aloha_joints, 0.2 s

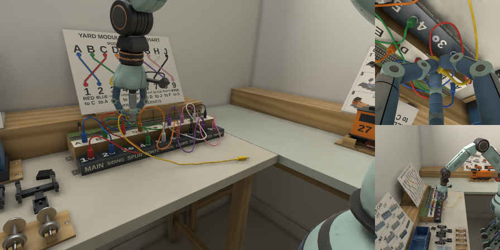R joints -14 29 96 -7 38 -84, 532 128 140, 16 0 -99, -22 97 -4, 5, tips 0 -7 143, 11 4 145, -12 4 144. Torso joints 271. Base. Camera -39 349 326, 76 -56 -33, -58 -81 4
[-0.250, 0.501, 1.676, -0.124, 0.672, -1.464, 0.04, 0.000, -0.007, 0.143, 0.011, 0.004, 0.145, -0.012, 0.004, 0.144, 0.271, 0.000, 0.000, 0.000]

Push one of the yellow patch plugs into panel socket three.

[-0.204, 0.485, 1.706, 0.042, 0.620, -1.510, 0.00, 0.000, -0.006, 0.142, 0.002, 0.001, 0.140, -0.002, 0.001, 0.140, 0.271, 0.000, 0.000, 0.000]
